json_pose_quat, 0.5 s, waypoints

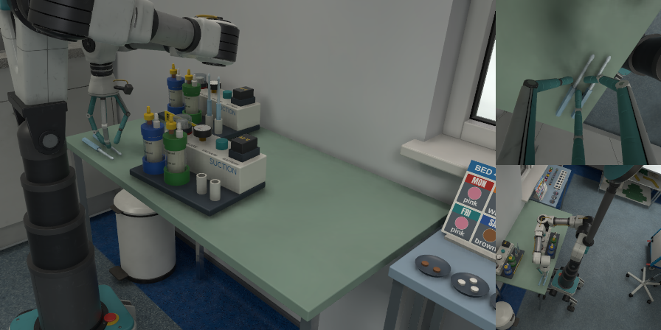R 225 184 824, 0 0 -100, -100 -3 0, 26, tips 0 -19 199, 17 10 200, -17 9 199. Base. Camera -241 -1096 1394, 55 72 -44, 80 -59 3
{"arm": {"position": [0.225, 0.184, 0.824], "rotation": [0.001, -0.719, 0.695, -0.001], "gripper": 0.026, "thumb": [0.000, -0.019, 0.199], "index": [0.017, 0.010, 0.200], "middle": [-0.017, 0.009, 0.199]}, "base": [0.000, 0.000, 0.000]}

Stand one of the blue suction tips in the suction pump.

{"arm": {"position": [0.225, 0.184, 0.811], "rotation": [0.002, -0.719, 0.695, 0.000], "index": [0.017, 0.010, 0.199], "middle": [-0.017, 0.010, 0.199]}, "base": [0.001, 0.000, 0.000]}
